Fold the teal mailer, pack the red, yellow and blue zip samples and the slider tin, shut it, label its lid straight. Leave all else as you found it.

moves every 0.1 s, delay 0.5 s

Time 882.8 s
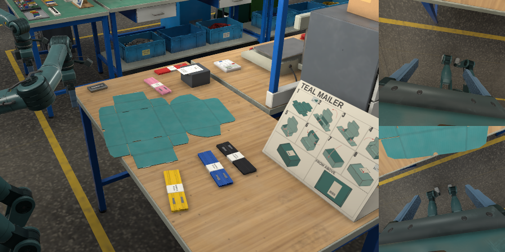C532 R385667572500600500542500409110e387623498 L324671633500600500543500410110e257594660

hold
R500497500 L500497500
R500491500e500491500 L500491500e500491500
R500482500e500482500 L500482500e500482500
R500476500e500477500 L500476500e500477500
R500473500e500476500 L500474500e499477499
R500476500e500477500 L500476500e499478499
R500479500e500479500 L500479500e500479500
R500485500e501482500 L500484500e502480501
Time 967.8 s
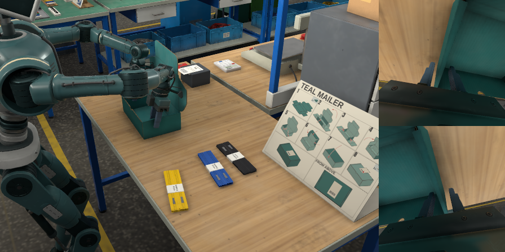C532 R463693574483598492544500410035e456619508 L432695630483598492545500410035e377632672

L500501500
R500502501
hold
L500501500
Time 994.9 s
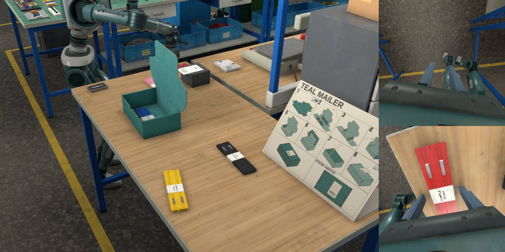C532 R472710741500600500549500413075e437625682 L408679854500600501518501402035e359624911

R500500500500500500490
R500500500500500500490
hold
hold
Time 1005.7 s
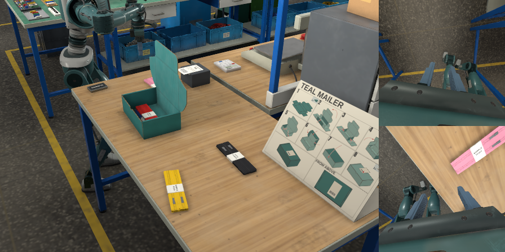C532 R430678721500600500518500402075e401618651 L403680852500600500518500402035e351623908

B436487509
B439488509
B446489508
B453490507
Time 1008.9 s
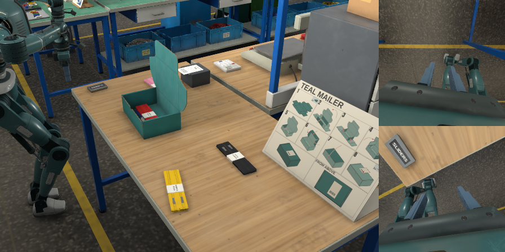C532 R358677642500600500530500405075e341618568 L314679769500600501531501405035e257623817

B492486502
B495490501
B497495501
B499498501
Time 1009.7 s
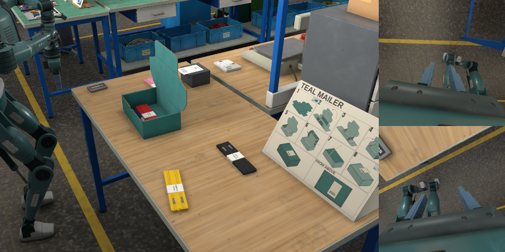C532 R355677625500600500532500405075e339618552 L309679750500600501533501406035e251623799

B503487502
B504485502
B505482503
B505480503
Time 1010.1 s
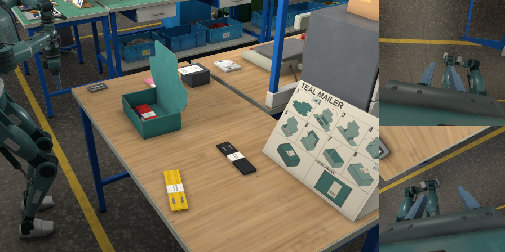C532 R356677624500600500532500405075e340618551 L309679750500600501533500406035e252623798

B506478503
B507476503
B507474504
B508472504
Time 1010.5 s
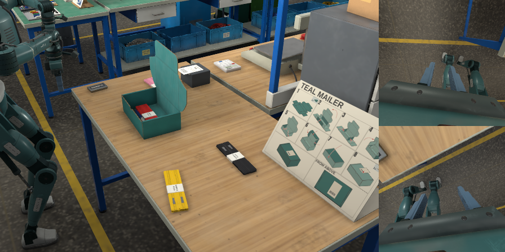C532 R359677620500600500533500406075e344618546 L312679745500600501534500406035e254623792

B508470505
B509468505
B509466505
B510465505
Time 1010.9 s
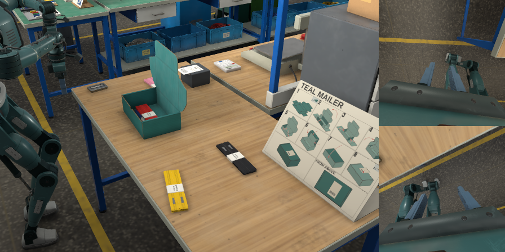C532 R365677612500600500534500406075e352618538 L317679737500600501535500406035e259623784

B510464505
B510462506
B511461506
B511460506
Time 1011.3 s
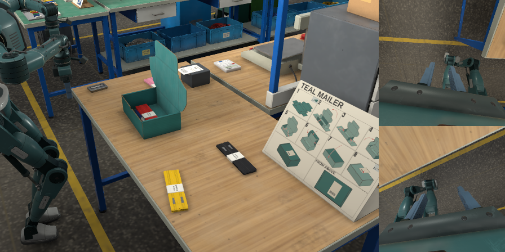C532 R374677603500600500535500406075e361618528 L323679727500600501536500407035e265623772

B511460506
B511460506
B512460506
B512459506
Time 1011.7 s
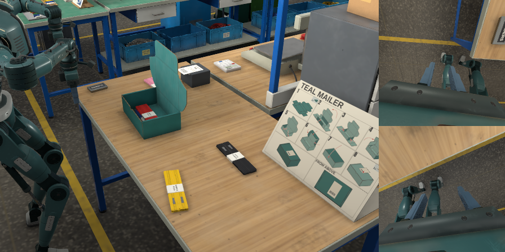C532 R384677591500600500537500407075e373618516 L331679714500600501537500407035e273623758

B511458506
B511459506
B511460506
B511461506
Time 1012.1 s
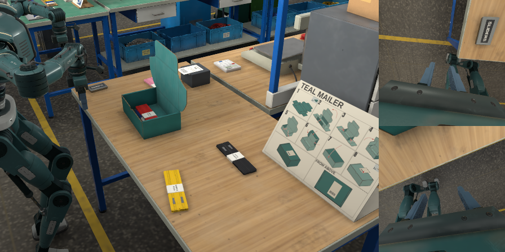C532 R395677579500600500538500408075e386618503 L340679701500600501539500408035e281623744

B511461506
B511461506
B510462505
B510464505
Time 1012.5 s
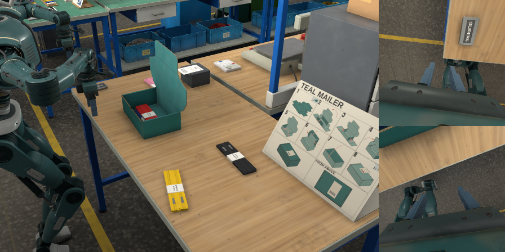C532 R407677566500600500540500408075e399618491 L350679687500600501541501409035e290623730

B510466505
B509467505
B508468505
B508470505
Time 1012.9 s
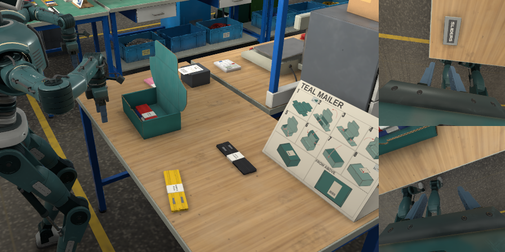C532 R419677554500600500542500409075e411618479 L360679675500600501542501409035e299623716

B508472504
B508474504
B507476504
B506478503
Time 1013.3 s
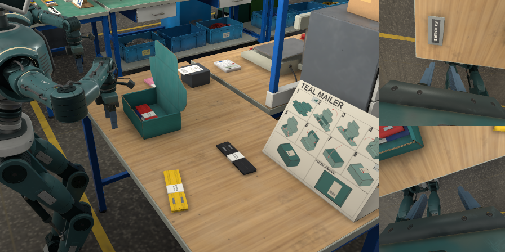C532 R429678544500600500543500410075e422618469 L368679664500600501544501410035e306623704

B505481502
B504483502
B504486503
B503488502
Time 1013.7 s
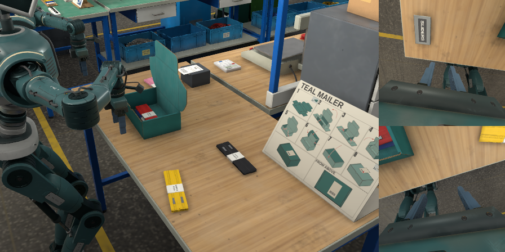C532 R437677537500600500544500410075e432618461 L375679655500600501545501411035e312623695

B503491501
B502493501
hold
B500498500
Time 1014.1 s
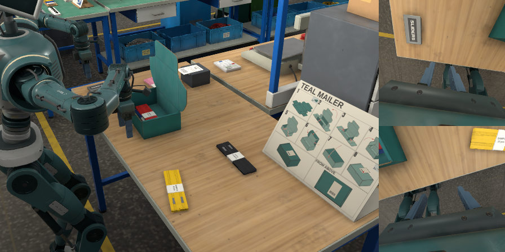C532 R443678531500600500545500411075e437618456 L380679649500600501545501411035e316623689

hold
hold
hold
hold
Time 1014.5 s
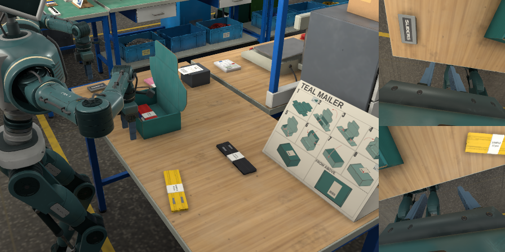C532 R446678529500600500545500411075e440618454 L382679646500600501546501411035e318623687

R516502486500486500515 L498504524500498500540
R532505472500471501500 L496507547499496500540
R539506465500465501500 L493508558499494500540
R540505465500465501500 L494508558500494499540
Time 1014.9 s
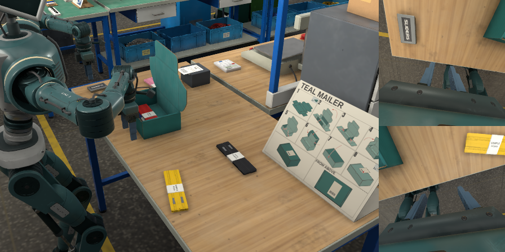C532 R446677528500600500545500411075e440618454 L382679646500600501546501411035e318623687

R540505466500465501500 L494509558501495499500
R540506466500464500500 L495508554501495500500
R539506466500464500500 L496505534
R540506466500465500500
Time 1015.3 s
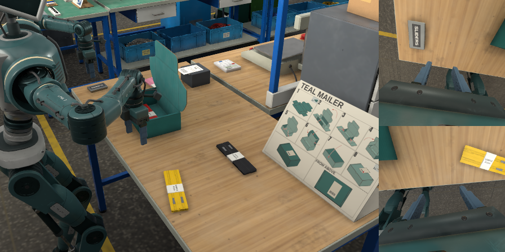C532 R456679519500600500572500430090e433621448 L380682662500600499550500414059e308624684

R540506465501465500500 L500500501
R538505467501467500500
R523503480500479499500
R509501494499491499500
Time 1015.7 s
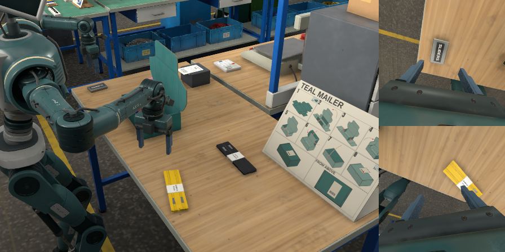C532 R473681504499600500597501475090e429622444 L378685683500600500556500417090e303624682

hold
hold
hold
R500500500
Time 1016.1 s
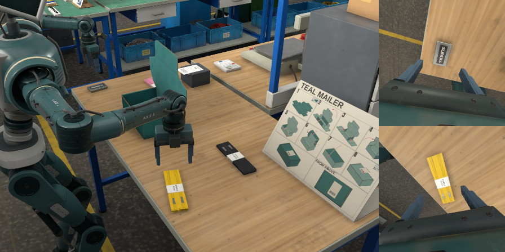C532 R487683492499600500598501518090e429623445 L378685683500600500556500417090e303624682

R498511500 L500512501
R496532500 L501533502
R495548499500501500500 L501547502
R496549499 L500549501
R496541500e506502504 L500541501
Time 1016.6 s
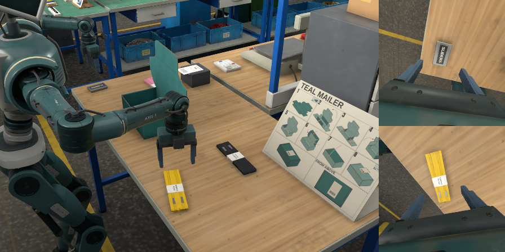C532 R488683492500600500598500520090e430623445 L378685683500600500556500417090e303624682

R498532500e507501504 L500532501
R500521500e506500504 L500521501
R500509500 L500509500
hold
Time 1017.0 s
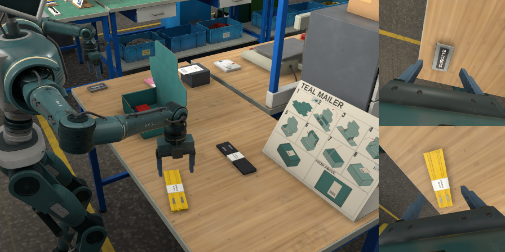C532 R486698491500600499598500519090e431625446 L378699683499600500556500417090e306626683

hold
R500500500 L500500500
R500500500500500500460 L500500500500500500460
R500500500500500500460 L500500500500500500460
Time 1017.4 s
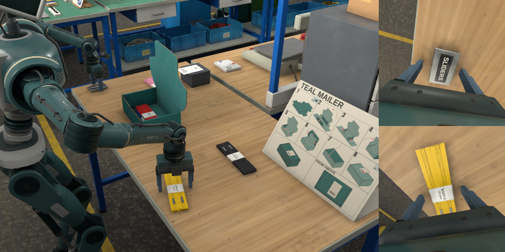C532 R486710491500600499598500519090e433625448 L378712683500600500555500417090e309627684

R500500500500500500460 L500500500500500500460
R500500500500500500460 L500500500500500500460
R500500500500500500460 L500500500500500500460
R500500500500500500460 L499500500500500500460
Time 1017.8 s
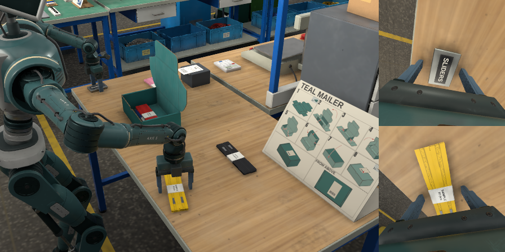C532 R486710491500600499598500519090e433625448 L378712683500600500555500417090e309627684

R500500500501500500490 L500500500500500500490
R500500500501500500490 L500500500500500500490
R500500500500500500490 L500500500500500500490
L500500500
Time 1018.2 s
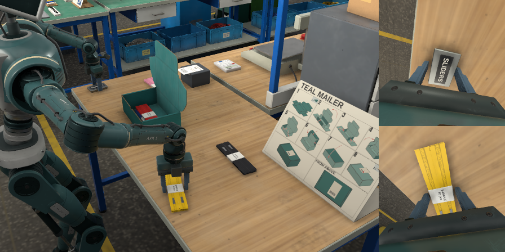C532 R486710491500600499598500519055e433625448 L378711683500600500555500417056e309627684

hold
hold
hold
hold
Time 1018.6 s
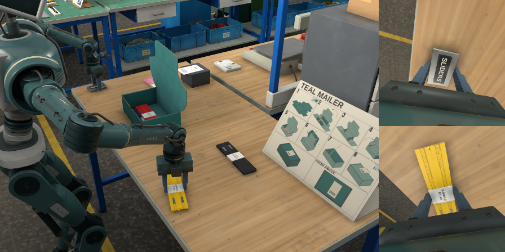C532 R486710491500600500598500519053e433625447 L378711683500600500555500417055e308627684

R500493500 L500493500
R501483500 L500483500
R501467500 L500467500
R500455500 L500454499
R500448500 L499448499500501500500
R499450503 L500450495
R494468522500498501500 L503464475
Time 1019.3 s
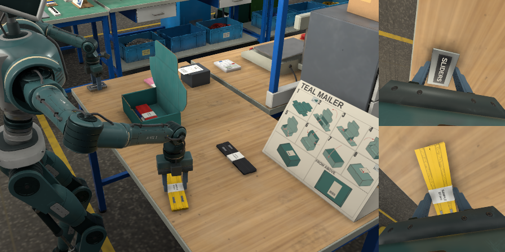C532 R486707491500600500598500519053e432624447 L378708684500600500556500417055e307627684

R489489542500497500500 L505481454
R486500553499496500500 L506490443499500501500
R485500554500496500500e526492523 L506491441
R484500554500496500500e527491526 L506491441
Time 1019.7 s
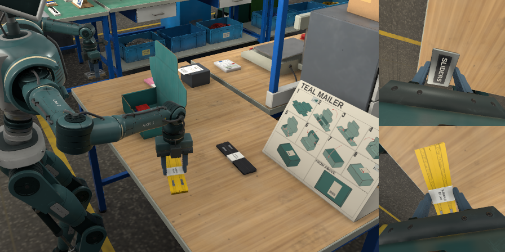C532 R485686492500600500598500519053e428623444 L378688683500600500555500416055e303624682

R485500553501496500500e527491529 L506492445
R485500553500496501500 L503496465
R485499553500496500500 L501498488
R484499554501496500500 L500500499e501494501
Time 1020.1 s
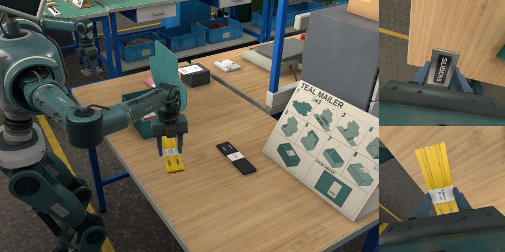C532 R480683512500600499597500524053e437621451 L380681661500600500555500417055e309624684

R485499554501496500500
R486500553501497500500
R485500553500497500500e518495547
R485499554500496500500e515494550
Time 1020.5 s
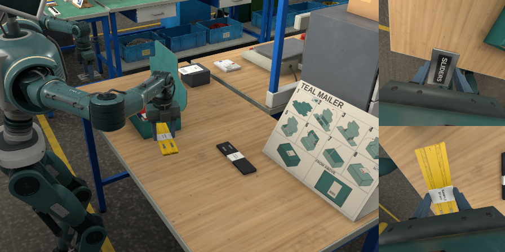C532 R474683535500600499596500529053e449617465 L382679646500600500555500417055e318625686

R485499553500496500500e511496550
R485499552501496500500 Le501497501
R485499553501496500500
R485499553501496500500
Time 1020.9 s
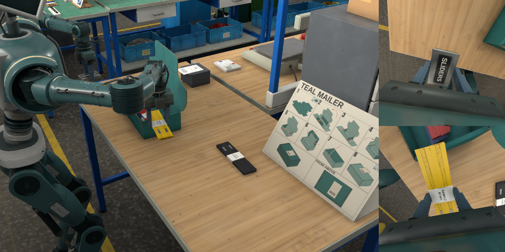C532 R467683558500600500594500534053e458616485 L382679646500600500555500417055e318624686

R485500554500496500500
R486500553500496499500
R486500549501497499500
R491499531501498500500
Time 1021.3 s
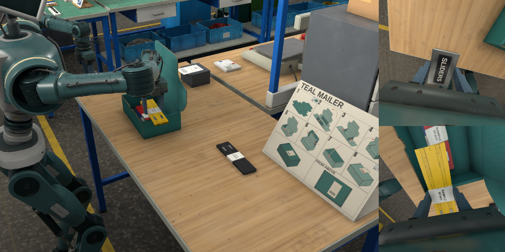C532 R461682580500600500592500540053e462614507 L382679646500600500555500417055e318623686

hold
hold
R501500499
R500503500
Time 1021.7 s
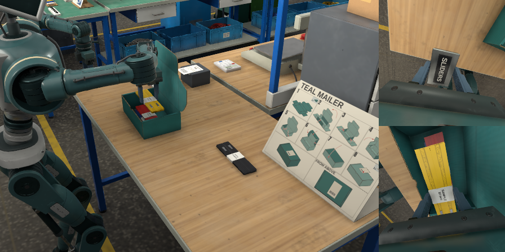C532 R454682603500600499589500545053e459617529 L382679646500600500555500417055e318623686

R500518500e500506501
R500533500e500514502
R500538500e499518504
R500537500e499518503
